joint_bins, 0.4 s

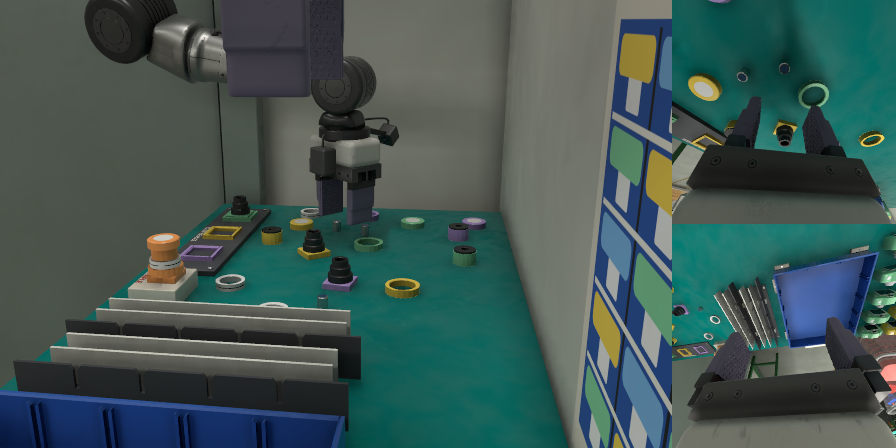R joints 28 46 -50 121 50 -98 57, 385 -229 280, 0 0 -100, 0 -100 0, 94. L joints -8 20 -10 91 18 -80 57, 334 309 49, 0 0 -100, 73 -68 0, 53. Torso joints 605. Base. Camera 467 -595 302, -15 95 -29, 99 16 -1

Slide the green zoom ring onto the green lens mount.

128 128 128 128 128 128 128 255 146 117 124 100 121 136 132 144 128 128 128 128
